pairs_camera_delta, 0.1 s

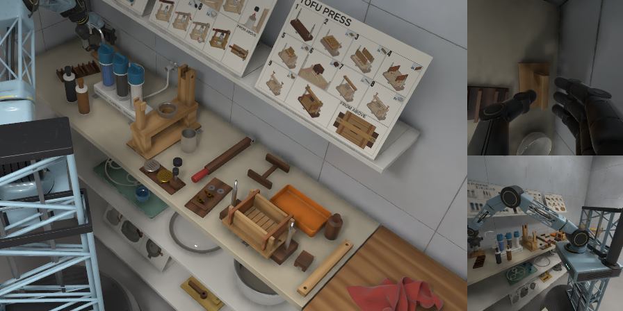R -553 -479 2325, 23 33 92, 66 -75 10, 31, tips 0 -28 176, 30 25 178, 0 26 178, -30 26 178. Camera 1422, 9 -71 -70

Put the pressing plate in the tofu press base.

position x=+0 y=+0 z=+0 grip=-1 thumb thumb_x=+0 thumb_y=+0 thumb_z=+0 index index_x=+0 index_y=-1 index_z=+0 middle middle_x=+0 middle_y=+0 middle_z=+0 ring ring_x=+0 ring_y=+0 ring_z=+0
